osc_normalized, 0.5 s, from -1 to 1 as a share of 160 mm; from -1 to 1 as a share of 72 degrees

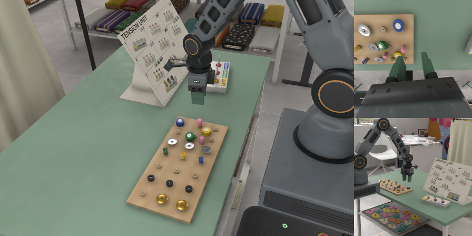R 440 -111 115, 0 0 -100, 21 -98 0, 38. Base. Camera 153 664 701, 33 -70 -63, -92 -40 -4

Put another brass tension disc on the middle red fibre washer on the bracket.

[-0.054, 0.722, -0.028, 0.000, 0.000, 0.000, 0.18, 0.000, 0.000, 0.000]
